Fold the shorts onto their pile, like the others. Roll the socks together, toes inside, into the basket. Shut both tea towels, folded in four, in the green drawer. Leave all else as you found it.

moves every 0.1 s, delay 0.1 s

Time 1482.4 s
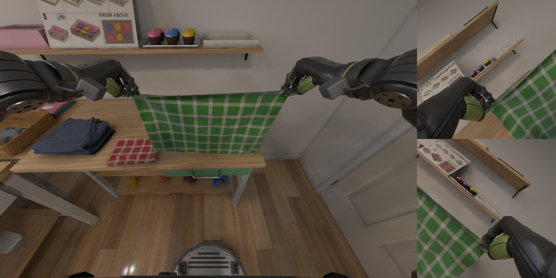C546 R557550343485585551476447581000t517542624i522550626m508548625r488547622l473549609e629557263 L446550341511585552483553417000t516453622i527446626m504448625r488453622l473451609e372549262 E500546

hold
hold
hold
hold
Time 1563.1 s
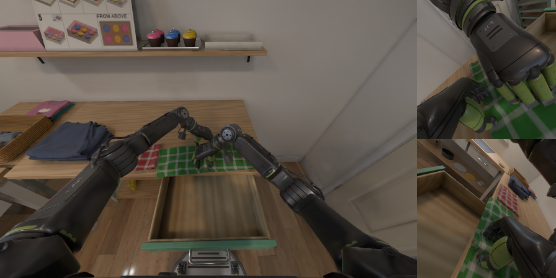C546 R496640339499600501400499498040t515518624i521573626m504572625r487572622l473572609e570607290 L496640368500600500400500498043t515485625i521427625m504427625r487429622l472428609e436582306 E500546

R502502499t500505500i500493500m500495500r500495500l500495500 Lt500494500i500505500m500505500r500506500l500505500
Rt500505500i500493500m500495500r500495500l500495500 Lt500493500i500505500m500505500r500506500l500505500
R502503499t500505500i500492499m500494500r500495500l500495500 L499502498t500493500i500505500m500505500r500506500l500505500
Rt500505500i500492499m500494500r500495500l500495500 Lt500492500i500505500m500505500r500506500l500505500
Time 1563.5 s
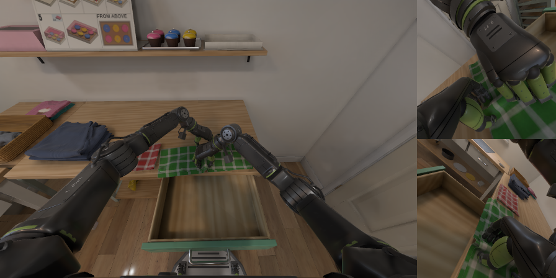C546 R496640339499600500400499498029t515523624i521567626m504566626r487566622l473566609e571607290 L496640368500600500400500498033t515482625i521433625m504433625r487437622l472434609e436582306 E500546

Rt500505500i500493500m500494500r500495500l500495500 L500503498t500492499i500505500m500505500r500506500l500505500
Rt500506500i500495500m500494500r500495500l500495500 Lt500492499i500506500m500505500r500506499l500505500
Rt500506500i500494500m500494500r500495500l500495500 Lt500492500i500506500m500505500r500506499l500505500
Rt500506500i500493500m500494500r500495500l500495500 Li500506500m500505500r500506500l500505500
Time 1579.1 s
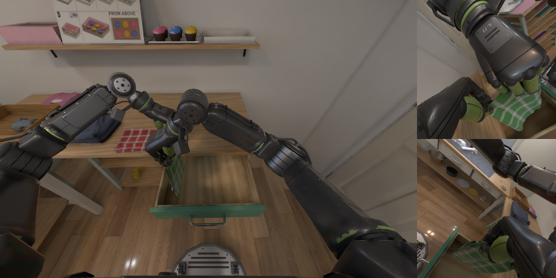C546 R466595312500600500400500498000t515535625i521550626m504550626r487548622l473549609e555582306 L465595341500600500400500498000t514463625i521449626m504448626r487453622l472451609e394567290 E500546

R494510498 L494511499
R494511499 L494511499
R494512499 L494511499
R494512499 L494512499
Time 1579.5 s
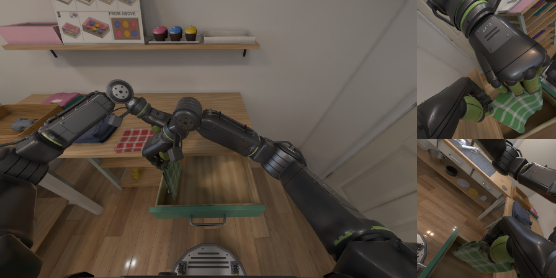C546 R462600312500600500400500498000t515535625i521550626m504550626r487547622l473549609e553584305 L462600340500600500400500498000t514463625i521449626m504448626r487453622l472451609e392569288 E500546

R495510499 L494510499
R498506498 L497506498
hold
R501499499
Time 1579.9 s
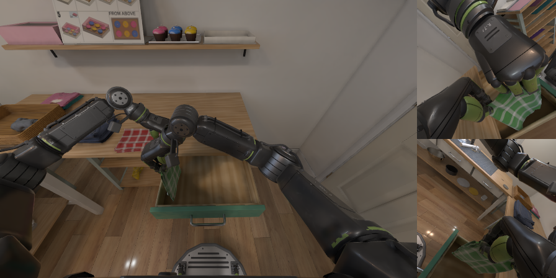C546 R460605312500600500400500498000t515535625i521550626m504550626r487547622l473549609e552586304 L459605340500600500400500498000t514463625i521449626m504448626r487453622l472451609e390571286 E500546

hold
hold
hold
hold
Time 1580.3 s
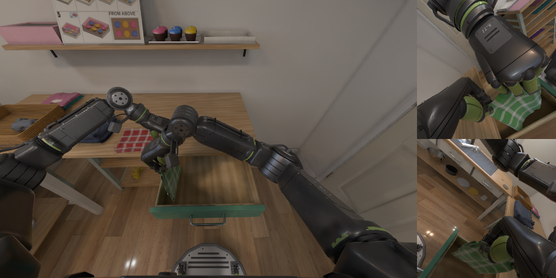C546 R460605312500600500400500498000t515535625i521550626m504550626r487547622l473549609e552586304 L459605340500600500400500498000t514463625i521449626m504448626r487453622l472451609e390571286 E500546

hold
hold
hold
hold
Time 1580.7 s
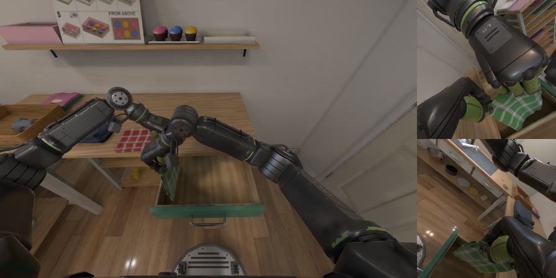C546 R460605312500600500400500498000t515535625i521550626m504550626r487547622l473549609e552586304 L459605340500600500400500498000t514463625i521449626m504448626r487453622l472451609e390571286 E500546

hold
hold
hold
hold
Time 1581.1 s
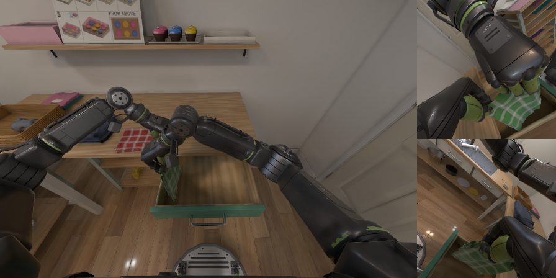C546 R460605312500600500400500498000t515535625i521550626m504550626r487547622l473549609e552586304 L459605340500600500400500498000t514463625i521449626m504448626r487453622l472451609e390571286 E500546

R502505498 L502505499
R503510498500501501500 L503510499
R504513498 L503513499501500501500
R504512498 L503512499
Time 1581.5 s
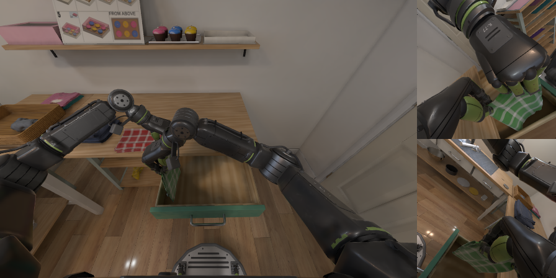C546 R460607312500600500400500498000t515535625i521550626m504550626r487548622l473549609e553588304 L460607340500600500400500498000t514463625i521449626m504448626r487453622l472451609e391572286 E500546

R505511498 L505511499
R507510498500500501500 L507510500500500501500
R508511499 L508510499
R509510499500500501500 L509510499500500501500
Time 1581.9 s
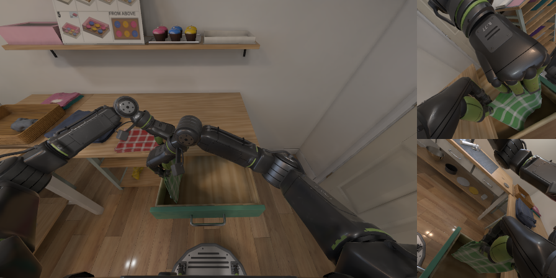C546 R463613311499600500400499499000t515535625i521550626m504550626r487548622l473549609e557592301 L462613340499600500400499498000t514463625i521449626m504448626r487453622l472451609e392575286 E500546

R508510499 L508510499
R508510499501500501500 L508509500501500501500e504501504
R508510499501500502500 L508509499501500502500
R508509499 L508509499
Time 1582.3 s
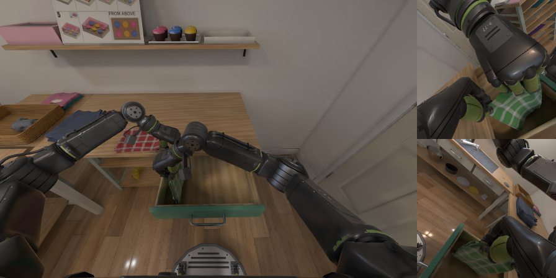C546 R465618312498600500400498499000t515535625i521550626m504550626r487548622l473549609e560594300 L465618340498600500400498498000t514463625i521449626m504448626r487453622l472451609e393576287 E500546

R510509499 L509509499500500501500
R510509499500500501500 L510509499500500501500
R511509499500500502500 L510509499500500502500
R511509499500500502500 L511509499
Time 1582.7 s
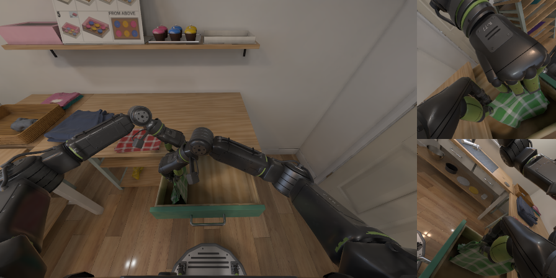C546 R469622312496600500400496499000t515535625i521550626m504550626r487548622l473549609e564598298 L468622340496600501400496498000t514463625i521449626m504448626r487453622l472451609e395577288 E500546

R511509499 L511509499500500501500
R510509499500500501500 L510509499500500502500
R510509499500500502500 L510509499
R511509499 L511509500500500501500
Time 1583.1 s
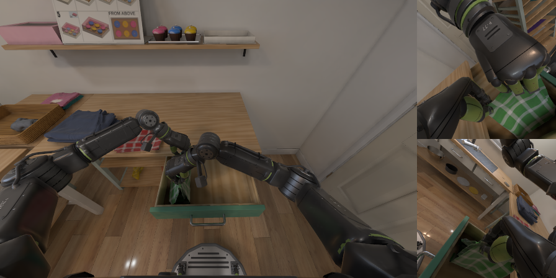C546 R473627312493600500400493499000t515535625i521550626m504550626r487548622l473549609e570601294 L473627340493600500400493498000t514463625i521449626m504448626r487453622l472451609e399580291 E500546

R511509499500500502500 L511509500500500502500
R510509499 L511508499
R511509499500500501500 L510508499501500501500
R511509499500500501500 L510509499501500501500
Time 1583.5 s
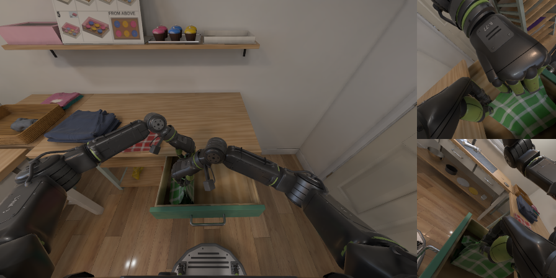C546 R477631312491600500400491499000t515535625i521550626m504550626r487548622l473549609e574603292 L476631340491600500400491498000t514463625i521449626m504448626r487453622l472451609e402581292 E500546

R511510499500500502500 L510509499500500502500
R510509499 L510509499500500502500
R510509499500500501500 L510509499
R510509499500500501500 L510509499500500502500
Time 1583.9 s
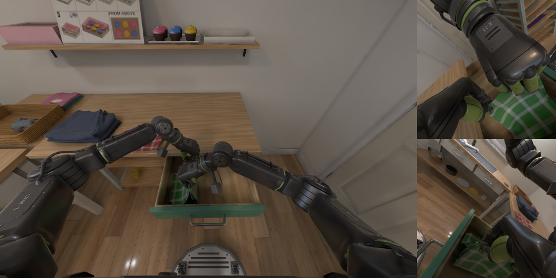C546 R481635312489599500401489498000t515535625i521550626m504550626r487548622l473549609e579605288 L480635340489599500401489498000t514463625i521449626m504448626r487453622l472451609e405583294 E500546

R511509499500501502500 L511509500
R511509499500500502500 L511508500500500502500
R510509499500500502500 L510508499501500502500
R510509499500500502500 L510508499501500502500
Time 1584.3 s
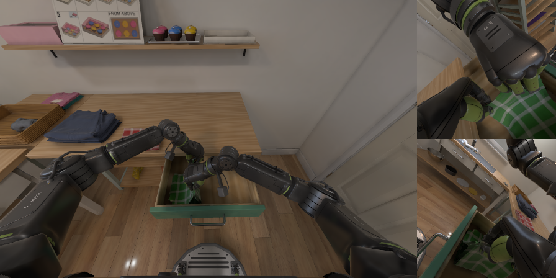C546 R485639312486599500401486499000t515535625i521550626m504550626r487548622l473549609e583606285 L484640341486599500401486499000t514463625i521449626m504448626r487453622l472451609e410585296 E500546

R510509499500500502500 L510508499500500502500
R510508499500500502500 L510508500500500502500
R510508499500500502500 L510508500500500502500
R511509499500500502500 L509508499500500502500
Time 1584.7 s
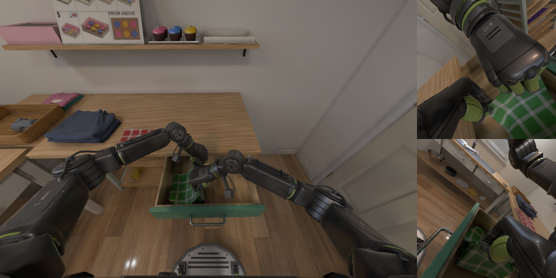C546 R489643312483599500401483499000t515535625i521550626m504550626r487548622l473549609e587608281 L489644341483599500401483498000t514463625i521449626m504448626r487453622l472451609e414586297 E500546

R510509499500500502500 L509508499500500502500
R510509499500500502500 L510508499501500502500e512500505
R510508499500500502500 L510508499501500502500
R510508499500500502500 L510508500500500502500
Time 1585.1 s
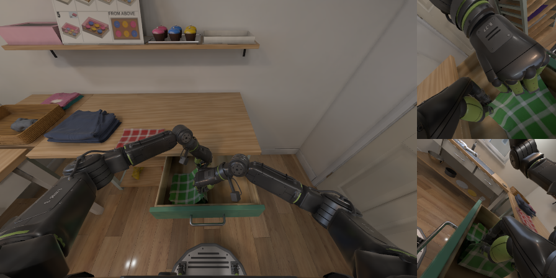C546 R493648312480598500402480499000t515535625i521550626m504550626r487548622l473549609e591608278 L493648341480598500402480498000t514463625i521449626m504448626r487453622l472451609e419587299 E500546

R510509499500500502500 L510509499500500502500
R510509499500500502500 L509509499500500502500
R510509499500500502500 L509508499500500502500
R509508499500500502500 L510508499500500502500
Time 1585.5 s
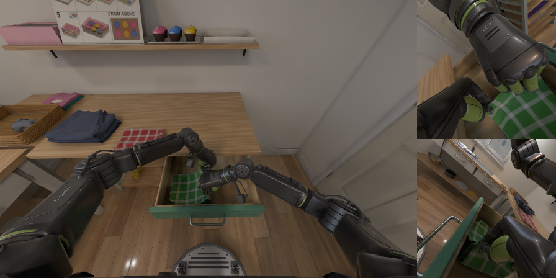C546 R497652312477597500403477499000t515535625i521550626m504550626r487548622l473549609e594609274 L497652341477597500403477498000t514463625i521449626m504448626r487453622l472451609e424589300 E500546

R509508499500500502500 L510508500500500502500
R509508499500500502500 L509508500500500502500
R506505499 L505504499
hold
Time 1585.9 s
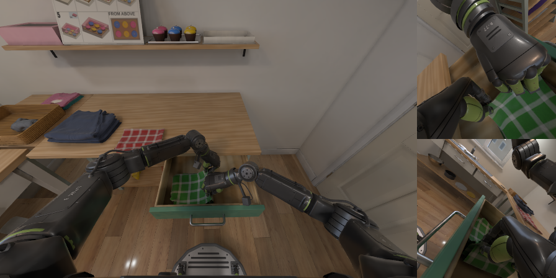C546 R501656312474597500403474499000t515535625i521550626m504550626r487548622l473549609e596610271 L501656341474597500403474498000t514463625i521449626m504448626r487453622l472451609e430590301 E500546

L499499499
hold
hold
hold
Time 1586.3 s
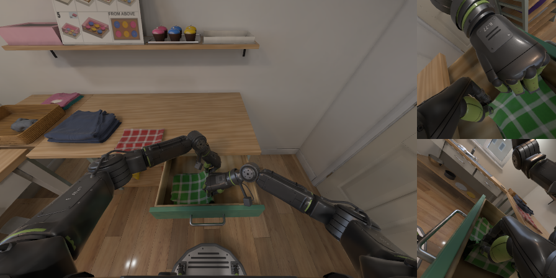C546 R502656312474597500404474499000t515535625i521550626m504550626r487548622l473549609e597610270 L501657341474597500403474498000t514463625i521449626m504448626r487453622l472451609e430590301 E500546

R499499499 L499499500
R498499499 L498499500
hold
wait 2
R503498499 L503498500
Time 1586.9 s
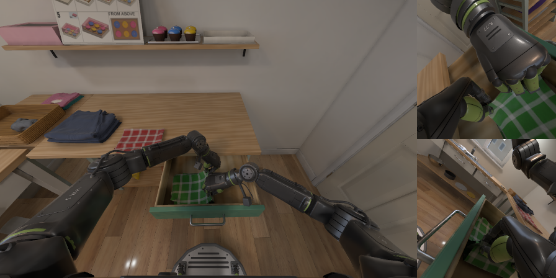C546 R501656312474597500403474499000t515535625i521550626m504550626r487548622l473549609e596610271 L501657341474597500403474498000t514463625i521449626m504448626r487453622l472451609e430590301 E500546

R506498499500500501500 L506497500501500501500
R508498499t505536483 L508497499
R508498499 L509497499500500501500
R508497500 L508497500
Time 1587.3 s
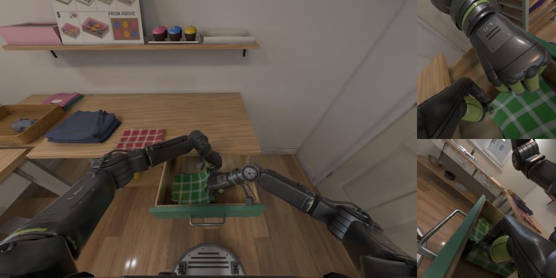C546 R504656312473596500404473499000t515535625i521550626m504550626r487548622l473549609e598609270 L503656341473596500404473498000t514463625i521449626m504448626r487453622l472451609e432590302 E500546

R508497500499500501500 L507497500
R507499500 L507498499
R507500500 L507499499500500501500
R507500499 L507500500
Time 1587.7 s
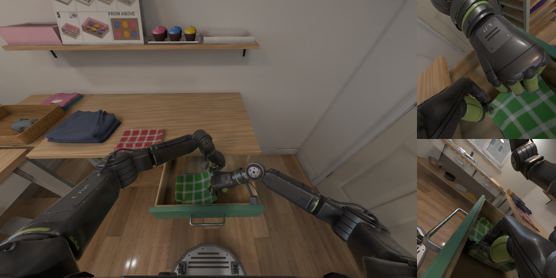C546 R507656312472596499404472499000t515535625i521550626m504550626r487548622l473549609e600608268 L507656341473596500404473498000t514463625i521449626m504448626r487453622l472451609e435590302 E500546

R507500499500500501500 L507500500
R506500500 L506500499
R506501500 L506500499
R506500499 L506500500500500501500
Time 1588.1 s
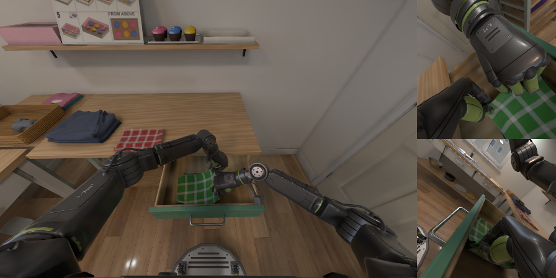C546 R510656313471596499404471499000t515535625i521550626m504550626r487548622l473549609e602608267 L510656341472596500404472498000t514463625i521449626m504448626r487453622l472451609e439590303 E500546

R506500499 L506500500
R504500499 L504499499
hold
hold
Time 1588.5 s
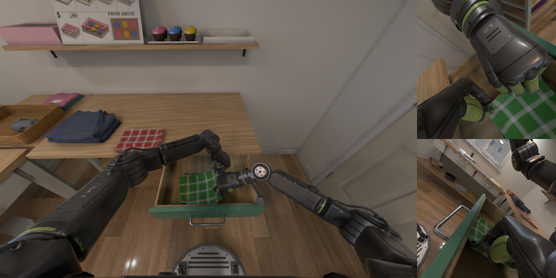C546 R513657313471596499404471499000t515535625i521550626m504550626r487548622l473549609e603607266 L512656341471596500404471498000t514463625i521449626m504448626r487453622l472451609e442590303 E500546

hold
hold
hold
R501500499 L501500499
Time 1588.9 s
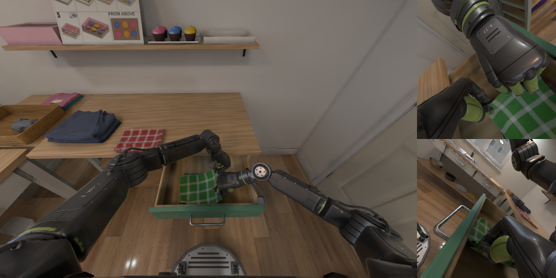C546 R513657313471596499404471499000t515535625i521550626m504550626r487548622l473549609e603607266 L512656341471596500404471498000t514463625i521449626m504448626r487453622l472451609e442590303 E500546

R502502499 L502502499
R503503499500500501500 L503503499
R503503500 L503503499
R504503500501500500500 L503503499
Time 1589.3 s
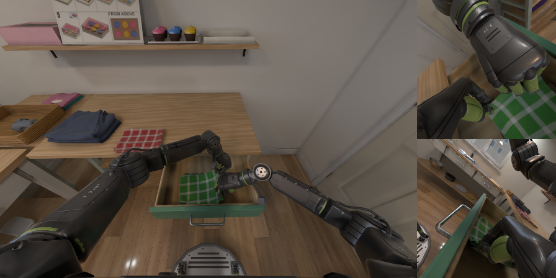C546 R514658313470595499405470499000t515535625i521550626m504550626r487548622l473549609e603608265 L513658341471596500404471498000t514463625i521449626m504448626r487453622l472451609e443590303 E500546

R504503499 L503503499
R503503499 L503503499
R503503499 L503503499
R503503499 L503503499
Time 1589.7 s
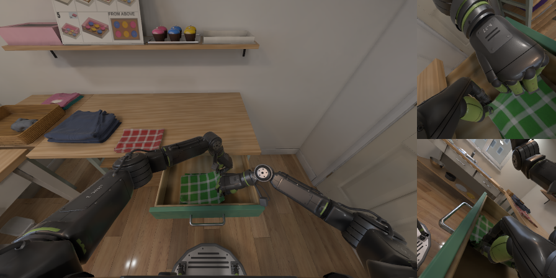C546 R516660313470595500405470499000t515535625i521550626m504550626r487548622l473549609e604608264 L515660341471596500404471498000t514463625i521449626m504448626r487453622l472451609e445591303 E500546

R503503499 L503503499
R503503499 L503503499
R503503499 L503503499
R503503500 L503504499
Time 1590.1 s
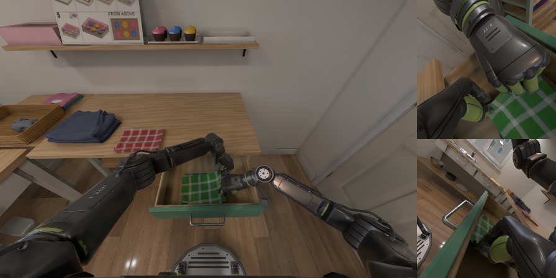C546 R517661313470596500405470498000t515535625i521550626m504550626r487548622l473549609e604608263 L517661341471596499404471498000t514463625i521449626m504448626r487453622l472451609e448591302 E500546

R502503500 L502504499
R502503499 L502503499
R502504499 L502503500
R502504499 L502503499
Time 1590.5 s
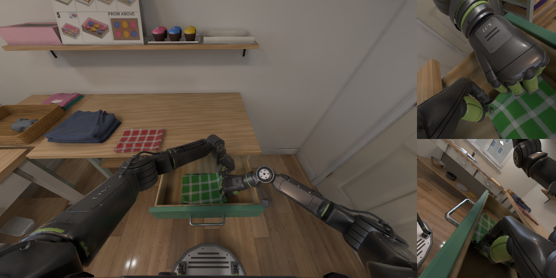C546 R519663313470595500405470498000t515535625i521550626m504550626r487548622l473549609e604608263 L518663341471596500404471498000t514463625i521449626m504448626r487453622l472451609e450592302 E500546

R502504499 L502503499
R502504500 L502504499
R502503500 L502504499
R502503499 L502504499
